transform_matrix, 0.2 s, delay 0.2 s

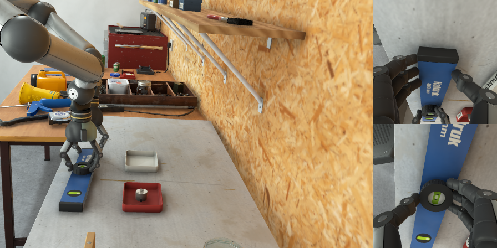R 422 -292 787, 1 0 -100, 100 -7 1, 49, tips 0 -32 145, 23 27 147, 0 35 147, -23 28 146. L 485 -133 773, -9 -27 -96, 93 -36 2, 52, tips 0 37 145, 23 -34 146, 0 -33 146, -23 -29 145. Base. Camera 147 -1470 1320, 45 84 -30, 89 -45 8
right matrix: 0.072 0.997 0.010 0.422 0.997 -0.072 0.004 -0.292 0.005 0.010 -1.000 0.787; gripper: 0.049; thumb: 0.000 -0.032 0.145; index: 0.023 0.027 0.147; middle: 0.000 0.035 0.147; ring: -0.023 0.028 0.146
left matrix: 0.345 0.934 -0.087 0.485 0.893 -0.356 -0.275 -0.133 -0.288 0.017 -0.957 0.773; gripper: 0.052; thumb: 0.000 0.037 0.145; index: 0.023 -0.034 0.146; middle: 0.000 -0.033 0.146; ring: -0.023 -0.029 0.145
base: 0.000 0.000 0.000

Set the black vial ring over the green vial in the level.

right matrix: 0.024 1.000 0.008 0.422 1.000 -0.024 0.006 -0.292 0.006 0.008 -1.000 0.786; gripper: 0.051; thumb: 0.000 -0.033 0.145; index: 0.023 0.028 0.147; middle: 0.000 0.036 0.147; ring: -0.023 0.029 0.146
left matrix: 0.336 0.937 -0.096 0.484 0.897 -0.350 -0.271 -0.134 -0.287 0.005 -0.958 0.770; gripper: 0.038; thumb: 0.000 0.020 0.142; index: 0.023 -0.023 0.144; middle: 0.000 -0.023 0.145; ring: -0.023 -0.020 0.143
